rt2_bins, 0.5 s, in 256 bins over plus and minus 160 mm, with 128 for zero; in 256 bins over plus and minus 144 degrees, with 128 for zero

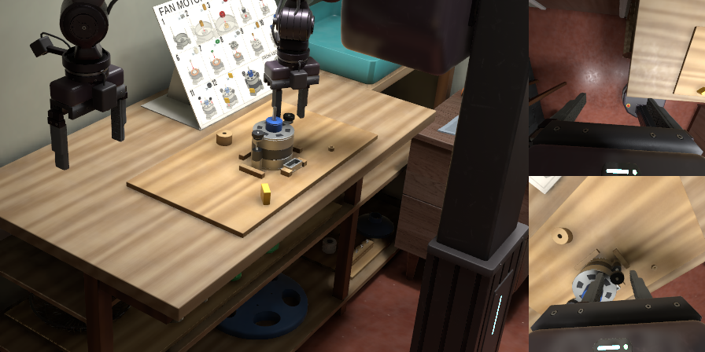R 437 -260 107, 0 0 -100, -54 -84 1, 46. L 401 369 294, 0 0 -100, 0 -100 0, 110. Base. Camera -478 1218 953, 47 -72 -50, -82 -57 6

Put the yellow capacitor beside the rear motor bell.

0 124 137 171 128 128 138 147 128 128 128 128 128 128 0 128 128 128
